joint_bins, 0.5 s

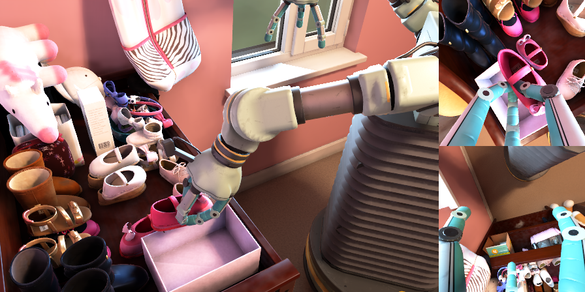R joints 124 4 -89 74 -103 127 119, 450 40 261, 0 0 -100, 0 100 0, 142, tips 0 -82 147, 71 41 147, -71 41 147. L joints -34 130 5 70 -72 55 -74, 559 634 139, 41 24 -88, 59 -81 5, 0, tips 0 13 145, 5 -1 147, -6 -1 147. Torso joints 251. Camera 391 1030 661, 21 -74 -64, -96 -28 1

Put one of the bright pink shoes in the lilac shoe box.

128 128 128 128 128 128 128 255 128 128 128 128 128 128 128 128 128 137 123 121 132 125 128 126 16 128 128 128 128 128 128 128 128 128 128
